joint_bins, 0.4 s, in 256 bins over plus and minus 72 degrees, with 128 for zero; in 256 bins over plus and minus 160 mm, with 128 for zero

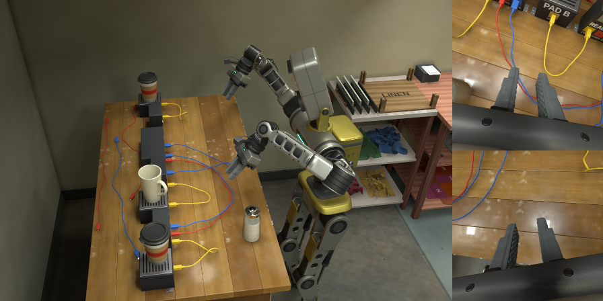R joints 138 78 -84 123 -73 100 39, 345 -299 1299, 57 10 -82, 17 -98 0, 26. L joints 144 48 -110 112 -83 79 62, 463 195 1286, 62 1 -78, 1 -100 0, 24. Torso joints 476. Base. Camera 819 1458 2411, -20 -76 -61, -97 26 0

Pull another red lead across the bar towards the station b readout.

128 128 128 128 128 128 128 60 128 128 128 128 128 128 128 56 128 128 128 149
